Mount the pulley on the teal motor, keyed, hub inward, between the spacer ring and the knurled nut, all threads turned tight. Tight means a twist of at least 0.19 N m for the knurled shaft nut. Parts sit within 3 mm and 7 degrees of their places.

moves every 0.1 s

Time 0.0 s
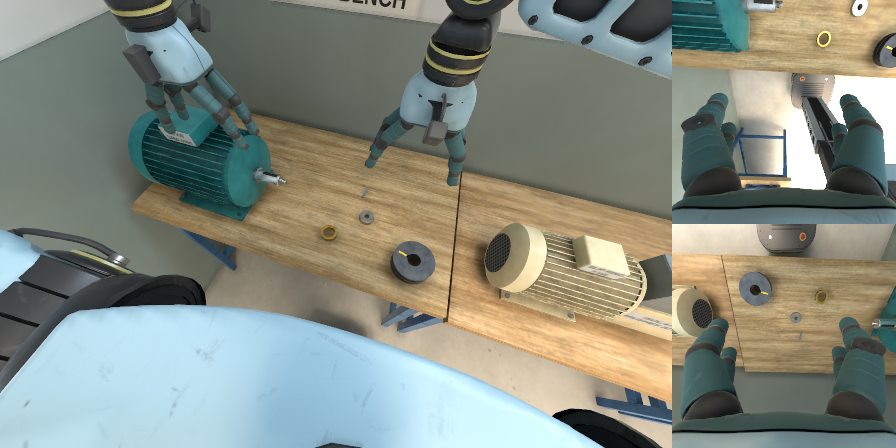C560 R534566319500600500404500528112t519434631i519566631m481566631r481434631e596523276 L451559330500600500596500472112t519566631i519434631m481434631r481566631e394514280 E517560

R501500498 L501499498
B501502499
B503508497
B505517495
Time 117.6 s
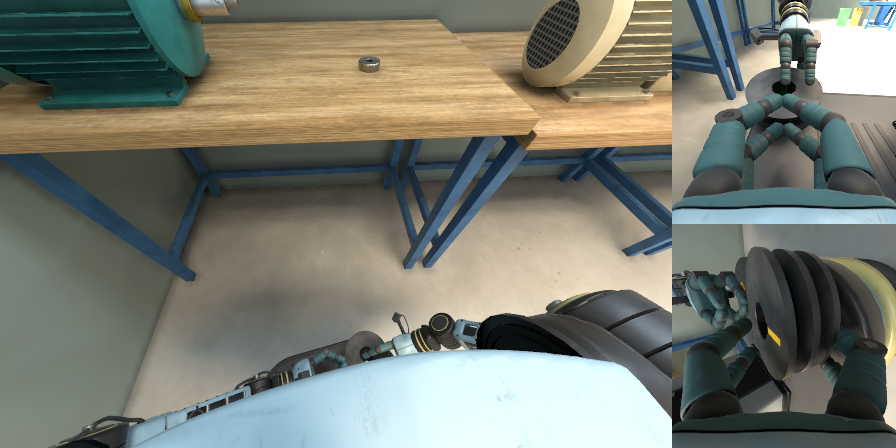C555 R532691264423559474555581519063t519459631i519539630m481541631r481459631e610595255 L506686261592521532533500406000t519505630i519492630m481493631r481506629e416612223 E486555

Ri500482498
Ri500485499
Ri500487499
Ri500488499
Ri500489500
Ri500490500
Rt500504500i500491500m500495500r500505500 L498500499
Rt500505500i500497500 L490500496500497499500r500497499
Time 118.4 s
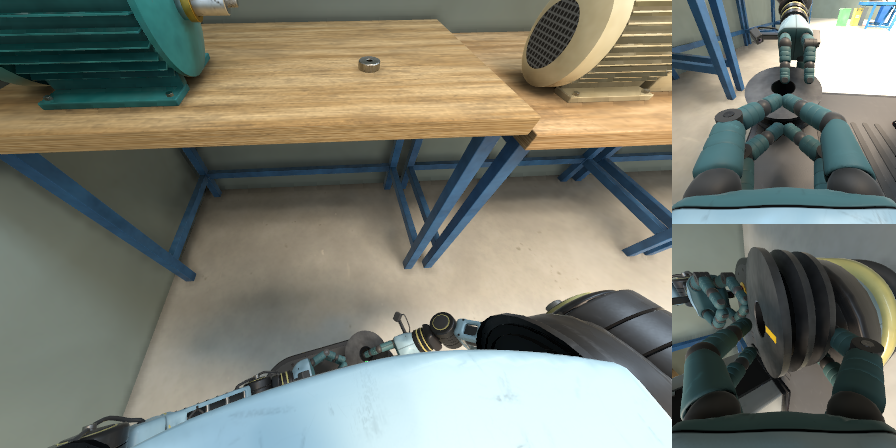C555 R533691265423559474555581519061t519460631i519537631m481541631r481459631e611595255 L506686261592521532533500406000t519505630i519491630m481493631r481506629e416612223 E486555

Ri500499500m500495500 L480500492501494499500
Rt500505500i500499500m500495500r500505500 L472501487501491498500
Rt500505500i500499501m500499500r500505500 L469502483502489497500
Rt500505500i500499501r500505500 L473506477502487497500m500504498
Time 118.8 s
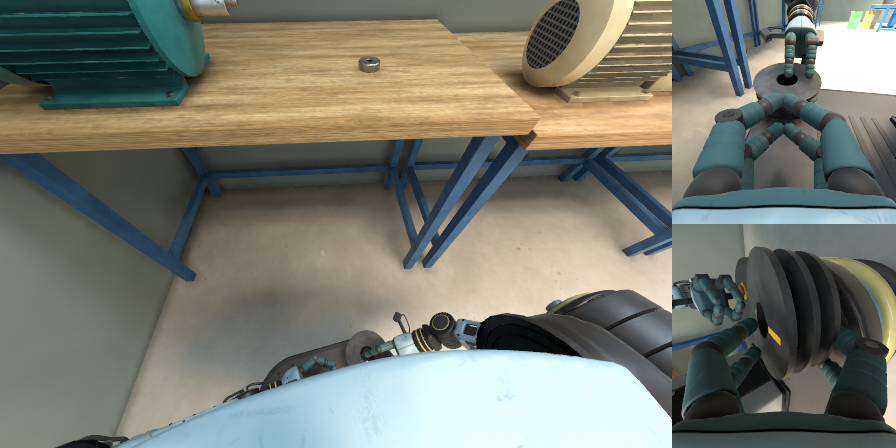C555 R533691265423558474555581519060t519466631i519542631m481537631r481465631e611595255 L498686257590519540541500409000t519505630i519491630m481493631r481506629e413610217 E486555

Rt500505500i500499501m500499500r500505500 L480510472502485497500
Rt500505500i500499500m500499500r500505500 L490514467502484497500
Rt500505500i500499500m500499500r500505500 L497516466502485497500
Rt500505500i500499500m500499500r500505500 L501516469502487497500
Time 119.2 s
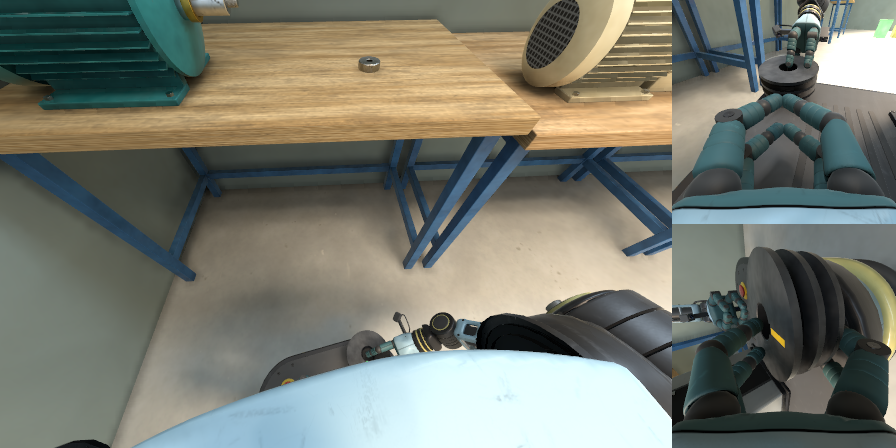C555 R533691265423558474555581519060t519472631i519548631m481541631r481470631e611595255 L493690247582514556557500418000t519505630i519491630m481493630r481506629e420612207 E486555

Rt500506500m500499500r500500499 L502513475501489498500
R500500500500500500500t500506500i500498501m500499500r500499500 L500500500500500500500
Rt500506500m500499500
Rt500506500
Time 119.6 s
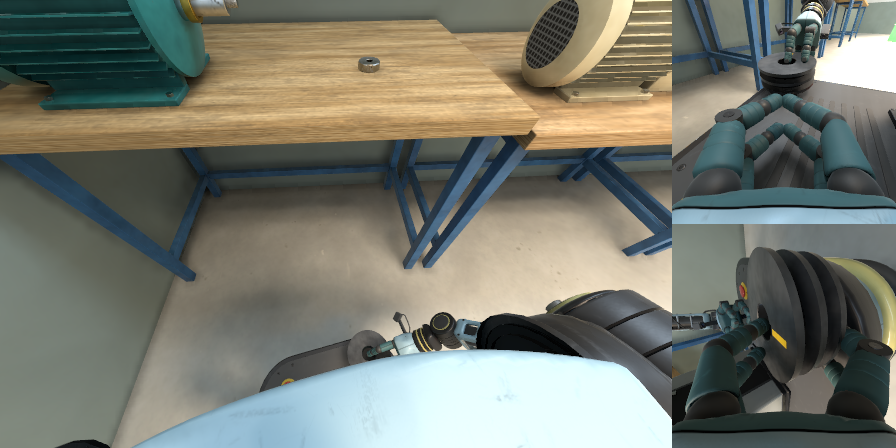C555 R533691265423558474555582518053t519479631i519548630m481543631r481470631e610596255 L493692244579513560561500420000t519505630i519491630m481493630r481506629e424613206 E486555

Rt500506500
Rt500506500
R498499499t500506500
Rt500506500
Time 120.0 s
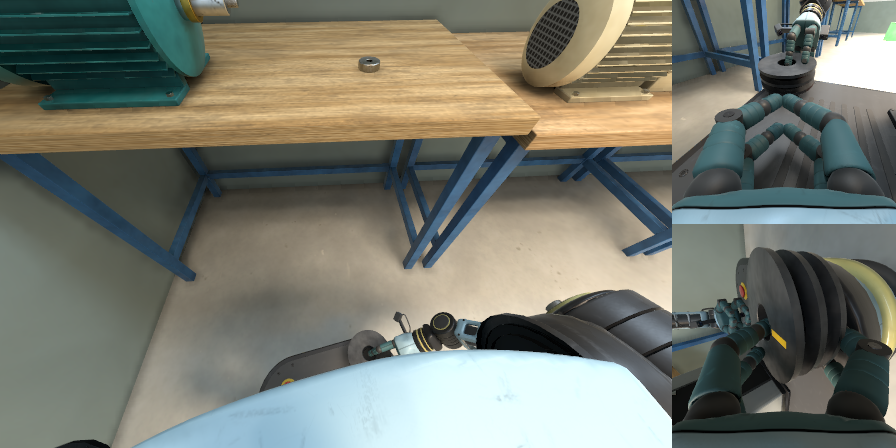C555 R533691265423558474555582518046t519486631i519548631m481543631r481469631e610596255 L493691244579513559560500420000t519505630i519491630m481493630r481506629e423613206 E486555

Rt500506500
Rt500506500
Rt500506500
R498499499501499499500t500505497i500489501m500490500r500509498 L500500499
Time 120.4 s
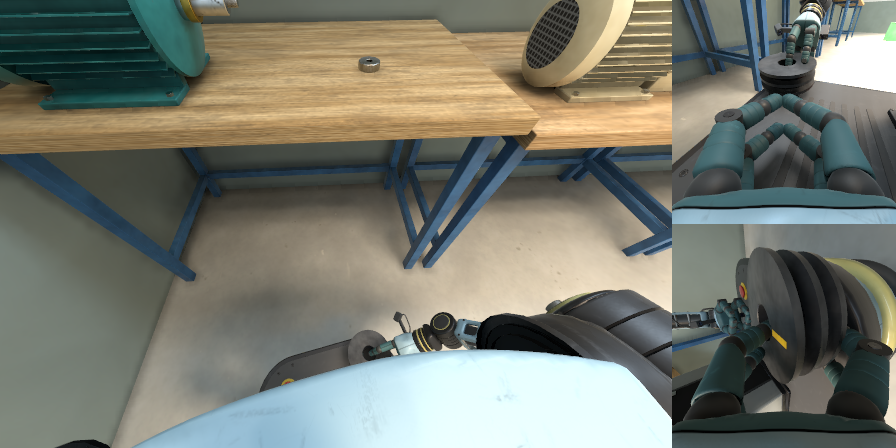C555 R533691265423558474555581518041t519492632i519548630m481543631r481469631e610595255 L493691244579513559560500420000t519505630i519491630m481493630r481506629e423613206 E486555

R497497498501499497500t500512493i500474499m500475497r500522494 L502502495500498499500i500504498
R496496498502499494500t500519488i500460494m500463492r500533488 L504504492501496499500m500503498
R495494497504499490500t500519489i500457493m500463491r500533487 L505505490501495499500
R493493497505498487500i500461494m500464491 L504505490501496500500i500504499
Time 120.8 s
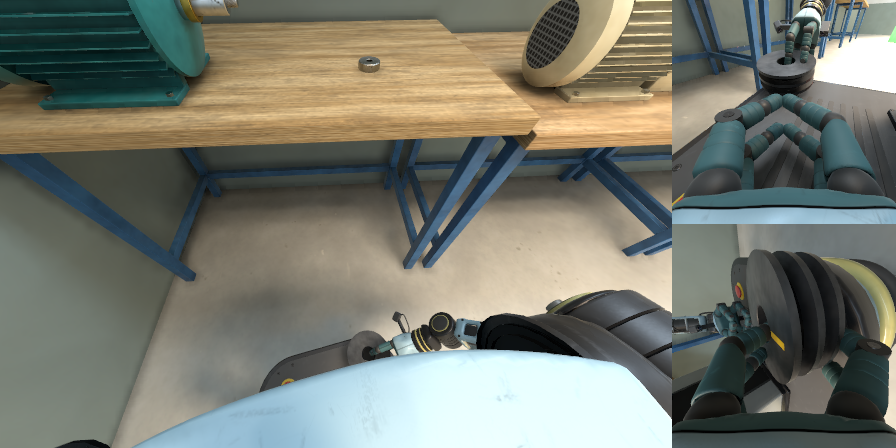C555 R533690265427563475560578520034t519494629i519544630m481539631r481473630e612594256 L494692242577512562563500422000t519505630i519492630m481493630r481506629e427614205 E486555

R492492496506498484500t499517490i500463494 L503504493500497500500
R491491495507498482500
R490490494507498480500
R489489494508498478500
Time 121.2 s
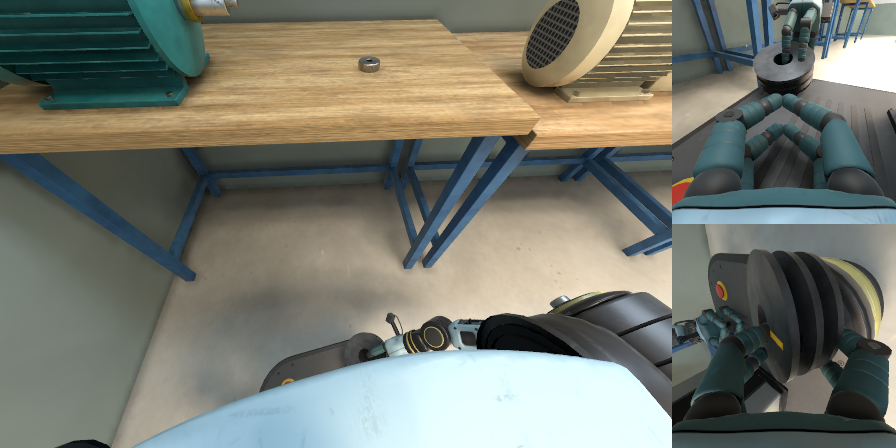C555 R530688263442578479574562527033t519493630i519543630m481538631r481474630e614590262 L495694241576512564565500424000t519505630i519492631m481493630r481506629e430614204 E486555

R488488495508498477500
R487487496509498476500
R485488496509499476500
R484489496509499476500
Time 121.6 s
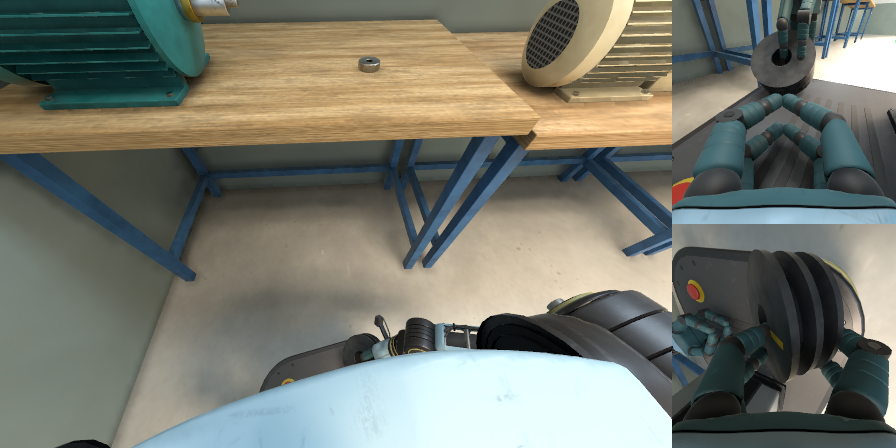C555 R527685262465593486587537533033t519493630i519543630m481538631r481475630e611595256 L495694241576512564565500424000t519505630i519492631m481493630r481506629e430614205 E486555

R483490495509499477500
R482491494509499477500
R481492493509500478500i500466495m500466491r500529489e458532488
R481493493508500478500e454530491
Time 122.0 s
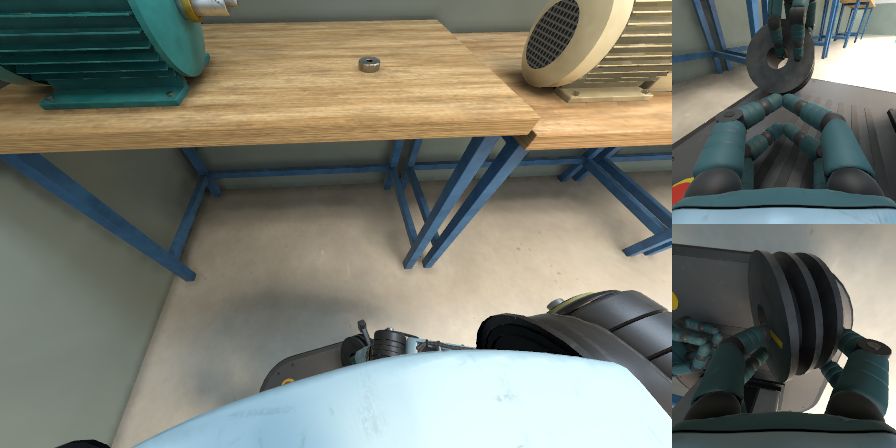C555 R523682261492600496593509536033t519493630i519542630m481538631r481475630e599606250 L495693241576512564565500424000t519505630i519492631m481493630r481506629e430614205 E486555

R482495493508500480500 Lm500504499
R483495494507499482500 Li500503498
R486496495506499485500
R489496496504500488500
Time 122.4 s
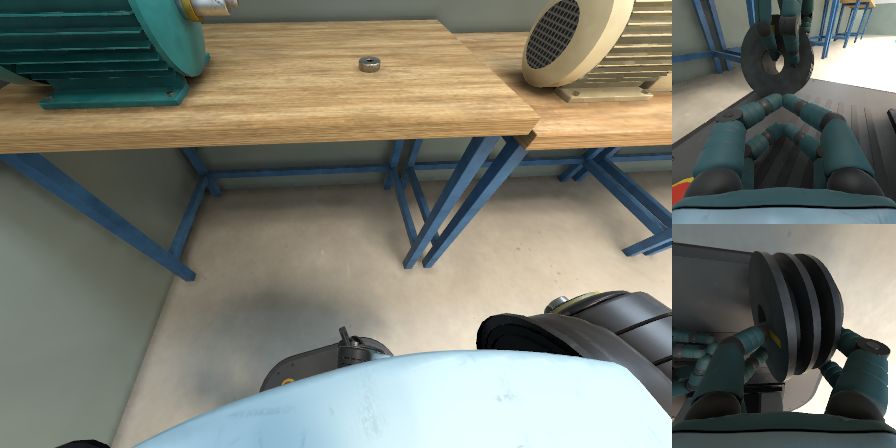C555 R518682259514599505592485536033t519491631i519540630m481536631r481474630e584613247 L495693241576512564565500424000t519505630i519492630m481493630r481506629e430614205 E486555

R492496497503500492500i500470496m500469492
R495496498502499496500
R498496499501497498500m500473493
R500496499501494500500
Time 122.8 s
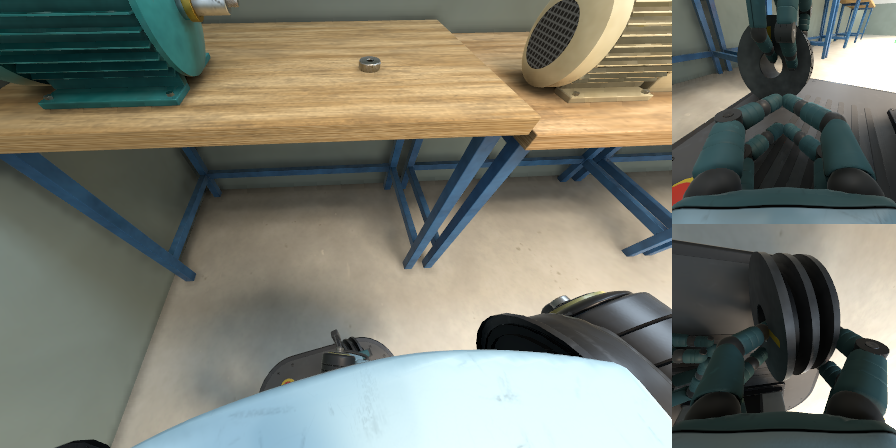C555 R516682258522597508590477536033t519491631i519540630m481533631r481474630e579615247 L495693241576512564565500424000t519505630i519491630m481493630r481506629e430614205 E486555

R501496500501489500500
R502496500501485501500
R503496501501481501500
R503496502501479501500
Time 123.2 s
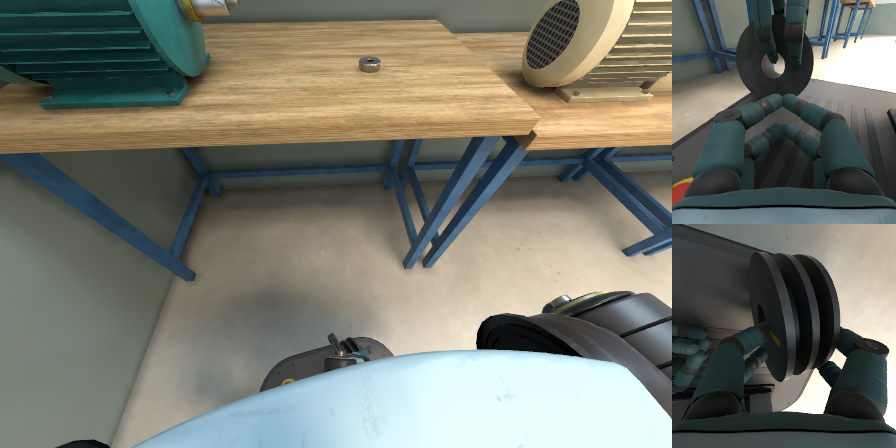C555 R517682258520597511583477550033t519491631i519540630m481533631r481474630e581615249 L495693241576512564565500424000t519505630i519491630m481493630r481506629e430614205 E486555

R503496502501477500500e509497515 Li500504499
R503496503501477500500e509497516
R503496503501477500500e510497516
R503496504501477501500
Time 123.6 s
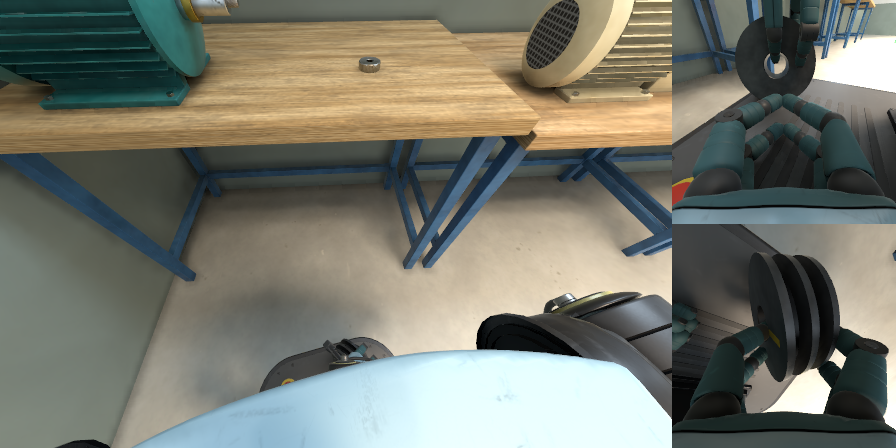C555 R518682259517597516566477571033t519490631i519540630m481533631r481474630e583614254 L495694241576512564565500424000t519505630i519492630m481493630r481506629e430614205 E486555

R503496504501477501500
R502496504501477501500
R502497504502477501500
R501497504502477501500
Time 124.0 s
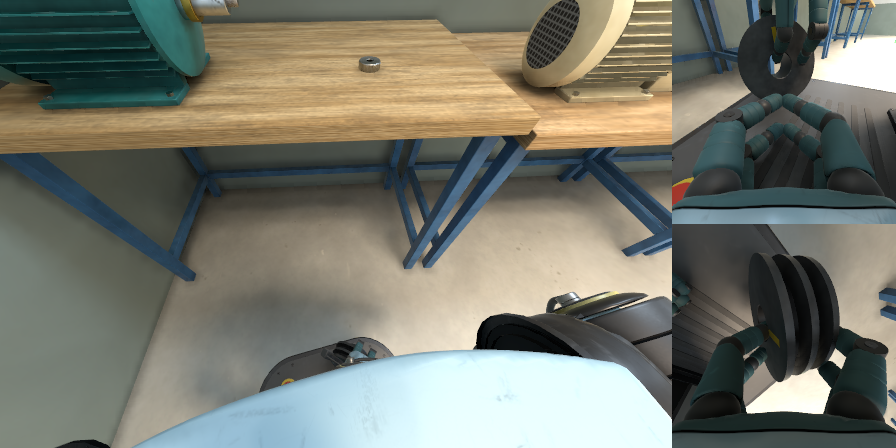C555 R518682260511598519544478587033t519490631i519540630m481533631r481474630e586613258 L495693241576512564565500424000t519505630i519492630m481493630r481506629e430614204 E486555

R501497505502476501500
R501496505501476501500
R501496505501477501500e509493517
R501496505501477501500
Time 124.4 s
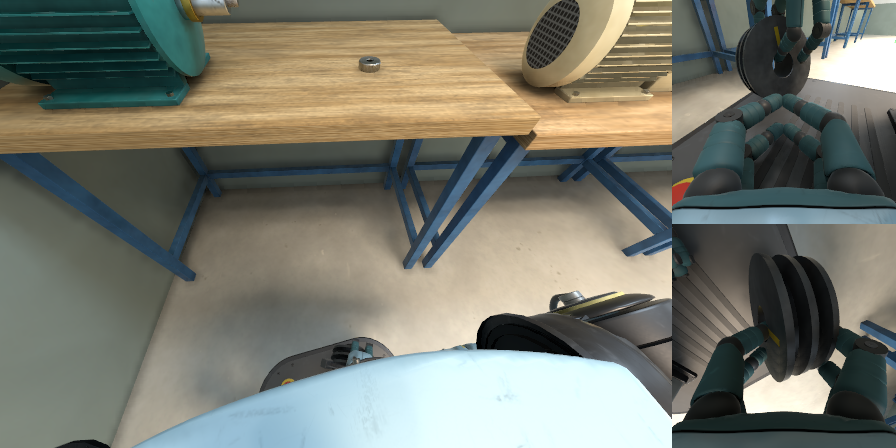C555 R519682261506598521518478596033t518490631i519539630m481533630r481473630e589611263 L495693241576512564565500424000t519505630i519492630m481493630r481506629e430614205 E486555

R500497505502477502500
R500497505502477502500
R499496506501477502500
R499496506501477501500
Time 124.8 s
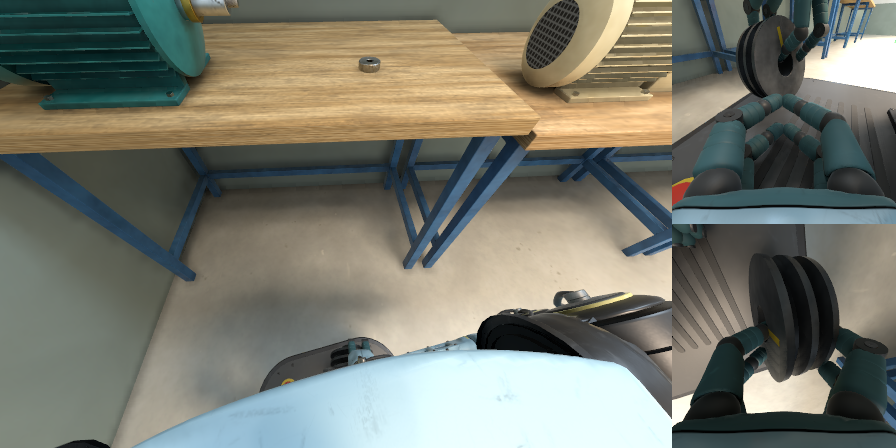C555 R519682263499598522490478597033t518490631i519539630m481533630r481473630e591609267 L495694241576512564565500424000t519505630i519492630m481493630r481506629e430614205 E486555

R498496506501477501500
R498496505501476502500
R497496505501476502500e506491517
R497497505501477502500
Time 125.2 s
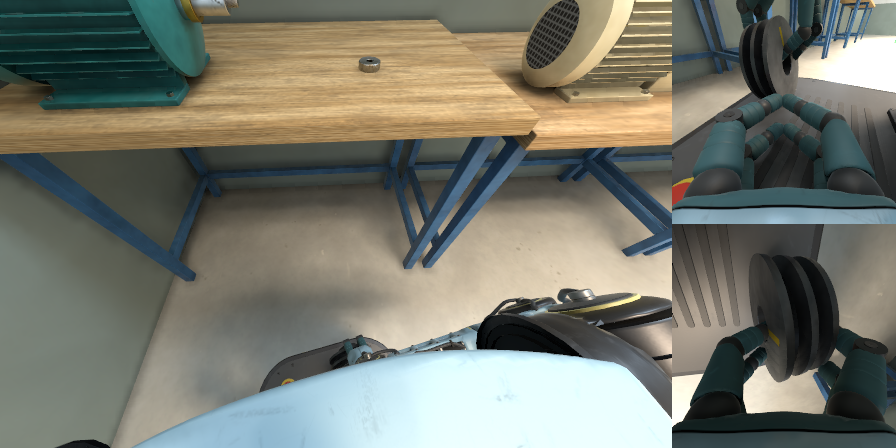C555 R519682264493598521463478590033t518490631i519539630m481532631r481473630e593607272 L495694241576512564565500424000t519505630i519492630m481493630r481506629e430614205 E486555

R497497505501477502500
R497496505500477502500
R496496504500477502500
R496496504500477502500
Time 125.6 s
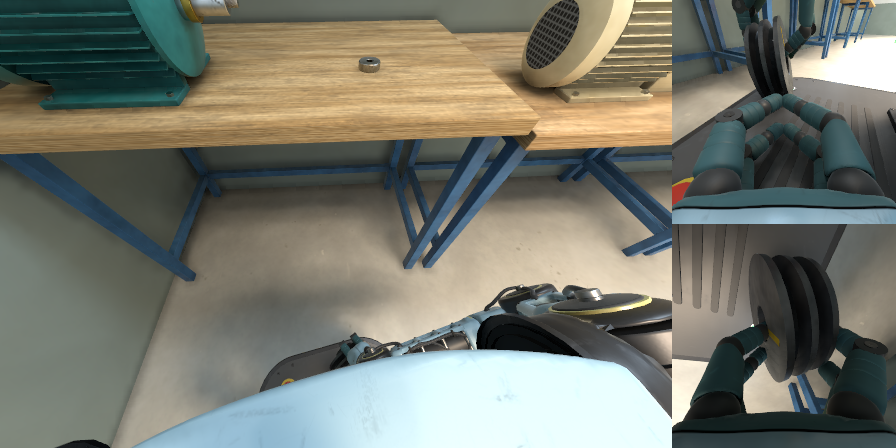C555 R518682265488598518440479577033t518490631i519539630m481532631r481473630e594604277 L495694241576512564565500424000t519505630i519492630m481493630r481506629e430614205 E486555

R496496504500477503500
R495496504500477503500
R495496503500480503500e502492515
R495496502500484502500e500493513
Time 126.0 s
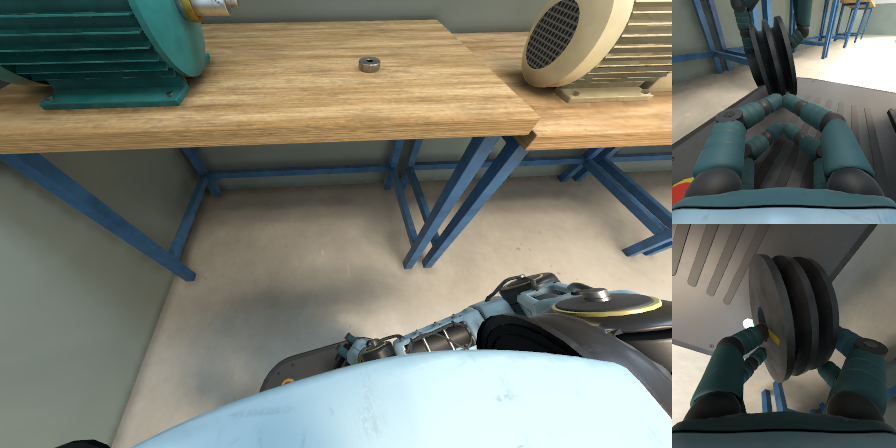C555 R517682266483598514421478558033t518490631i519539630m481532631r481473630e594602281 L495694241576512564565500424000t519505630i519492630m481493630r481506629e430614205 E486555

R496496502500488502500
R497496501500492502500
hold
hold
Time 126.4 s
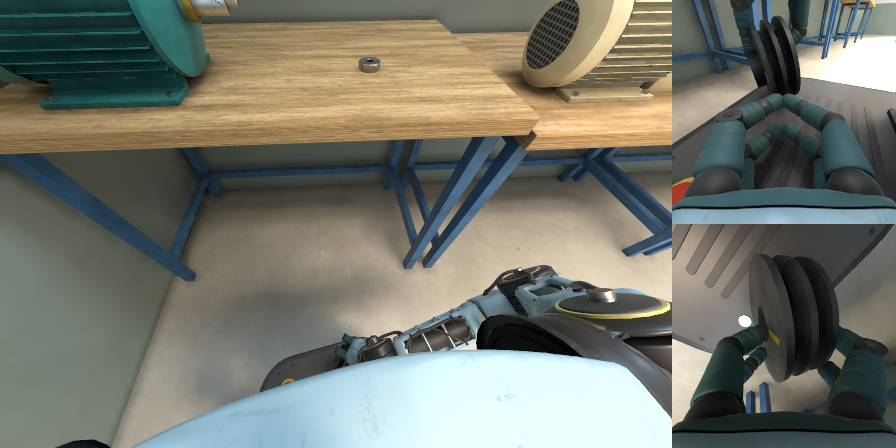C555 R516682266481597513415478548033t518490631i519539630m481532631r481473630e594601284 L495694241576512564565500424000t519505630i519492630m481493630r481506629e430614205 E486555

hold
R499491500500500504500
R499485499501500507500
R498473495502500511500t500523487i500468494m500472492r500532488 L502499501
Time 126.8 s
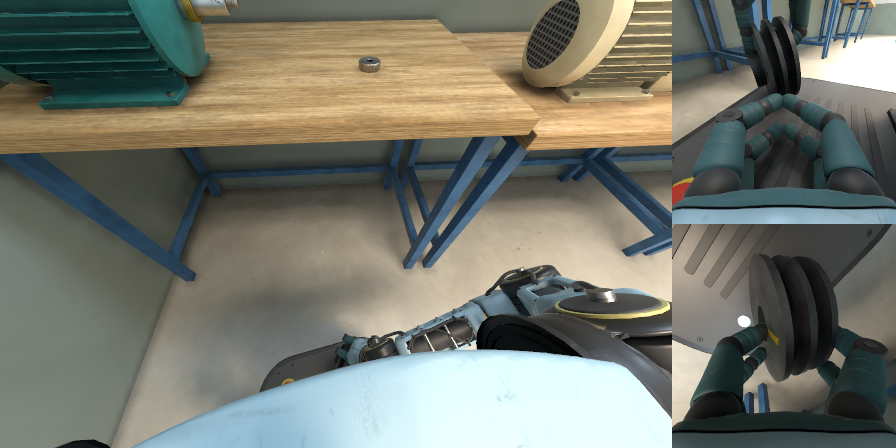C555 R516681266479597513416475548035t518488632i519539630m481532631r481473630e595600283 L495694241576512564565500424000t519505630i519492630m481493630r481506629e430614204 E486555

R496461491502500513500 L503499502
R496453485502499513500 L507499505
R496454484503500512500 L511500509
R498463483502500509500t500527486i500470491m500470490r500522489 L519500515
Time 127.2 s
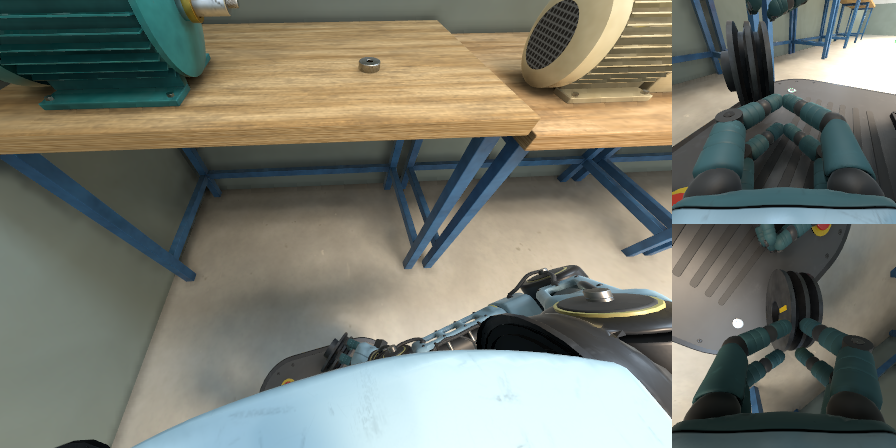C555 R515668263465592515420462546000t518506623i519518628m481514627r481498622e602596281 L497694242576512564565500424000t519505630i519492630m481493630r481506629e431615205 E486555

R498473485501500506500t500509497i500484493m500485493r500511495 L525500521
R499484490t500488509i500504503m500508505r500488510 L529500523
R500500500500500500500i500501503m500506506r500488510 L499500499t500497499i500499500
Rm500504505r500490509
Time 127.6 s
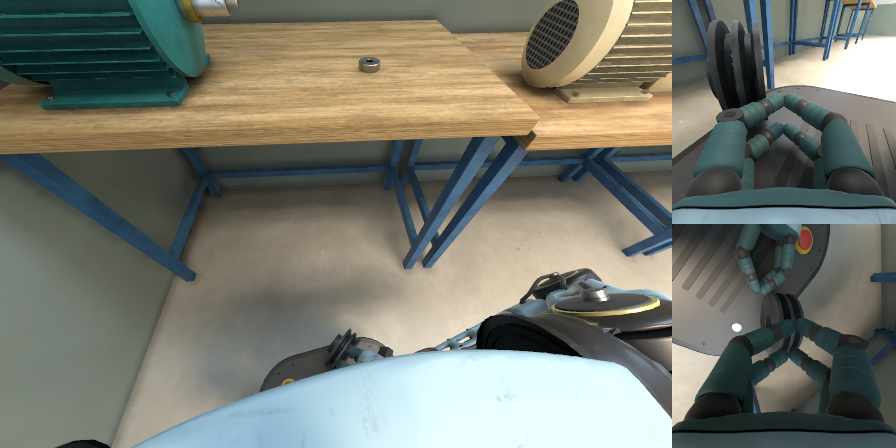C555 R514661259460590516422457546002t518501628i519519630m481515629r481494628e604595279 L504694248576512564565500424000t519506631i519493630m481493630r481506630e435616208 E486555

Ri500498501m500500502r500498503 Li500502499
R500501500i500497501m500496501r500502501 Lt500498499
Ri500496500m500495500r500505500
Ri500496500m500495500
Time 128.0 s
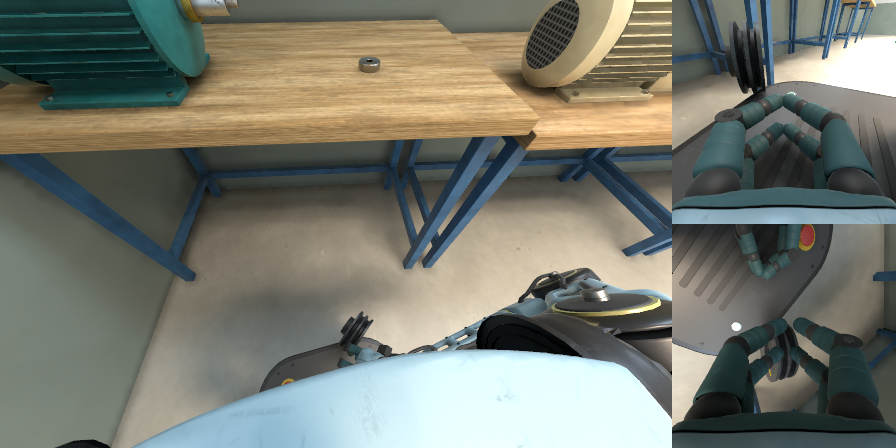C555 R514662260461591516422458546005t518496631i519517631m481513631r481492631e604595279 L501694245576512564565500424000t519505630i519492630m481493630r481506630e433615206 E486555

Ri500495500m500495500r500504500
Ri500495500m500495500r500502500
Ri500496500m500495500
Ri500495500m500494500
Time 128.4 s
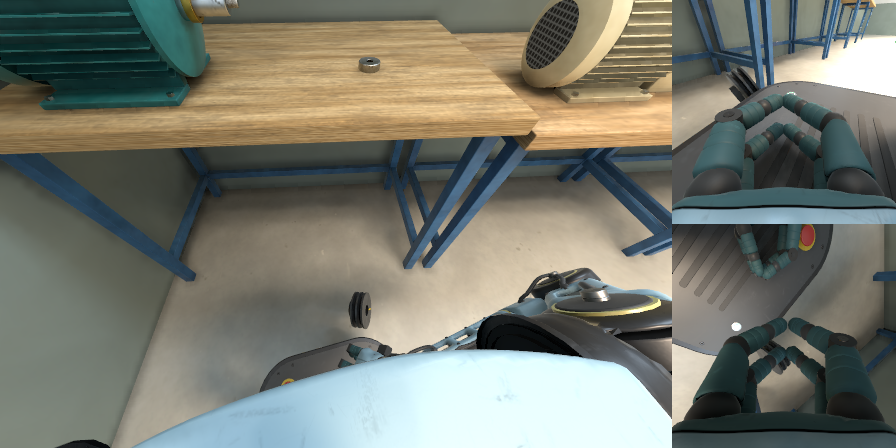C555 R514662260461591516422458546000t518496631i519512631m481509632r481495631e604595280 L501694245576512564565500424000t519505630i519492630m481493630r481506630e433615207 E486555

Ri500495500
Ri500495500
Ri500495500
Rt500506497i500492496m500490495r500510495
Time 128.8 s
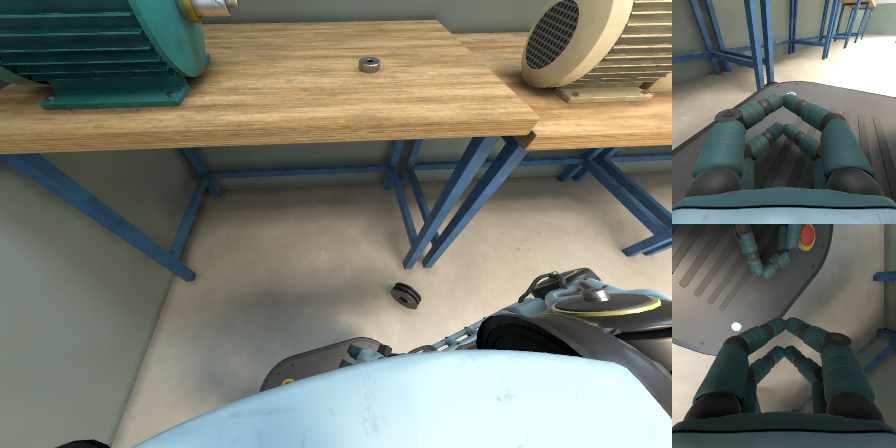C555 R514662260461591516422458546000t518495631i519509632m481507632r481494632e604595280 L501694245576512564565500424000t519505630i519492630m481493630r481506630e433615206 E486555

Rt500505498i500494497m500491496r500509496 Li500503499
Rt500504498i500496497m500493496r500507497
Rm500493497 Lt500498499
Ri500495498
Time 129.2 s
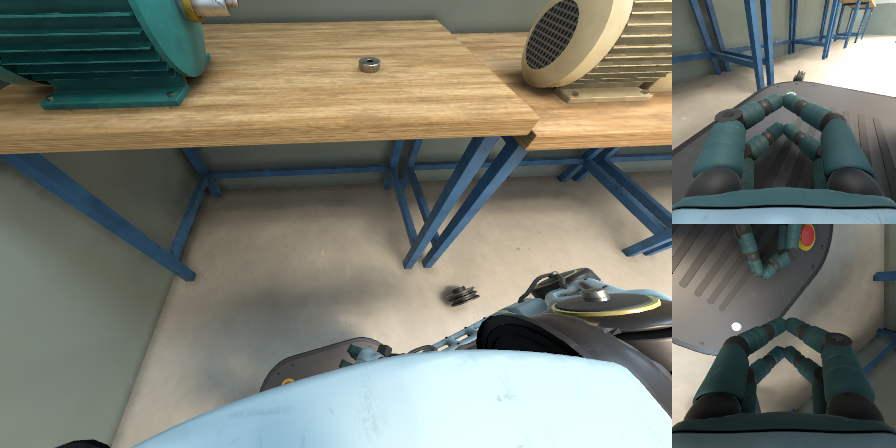C555 R514662260461591516422458546000t518496631i519509631m481506632r481494631e604595280 L501694245576512564565500424000t519505630i519492630m481493630r481506630e433615206 E486555

Ri500495498m500493497
hold
Rm500494497r500506497
hold
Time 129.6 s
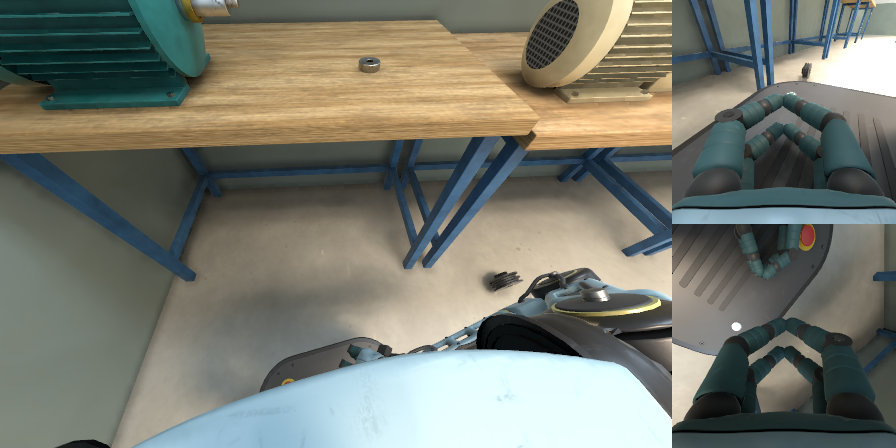C555 R514662260461591516422458546000t518496631i519509631m481506632r481494631e604595280 L501694245576512564565500424000t519505630i519492630m481493630r481506630e433615206 E486555

hold
Ri500496498r500505497
Rt500502499
Rr500505498
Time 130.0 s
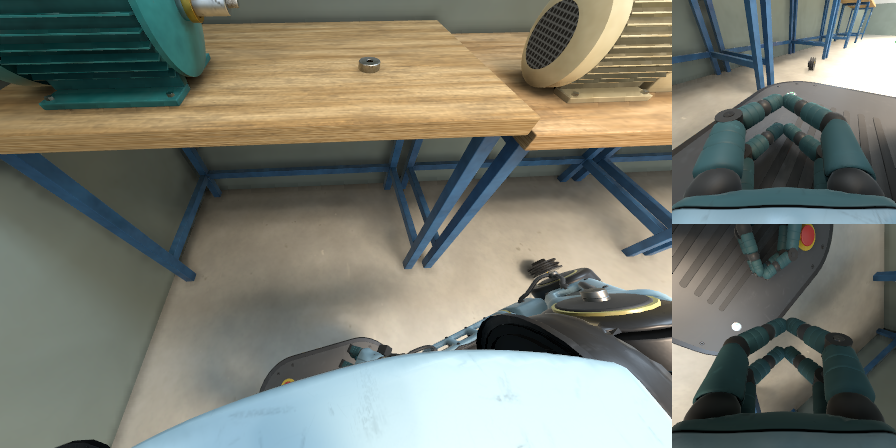C555 R514662260461591516422458546000t518496631i519509631m481506631r481494631e604595280 L501694245576512564565500424000t519505630i519492630m481493630r481506630e433615206 E486555

Rm500495497r500505498
hold
hold
Rm500495498
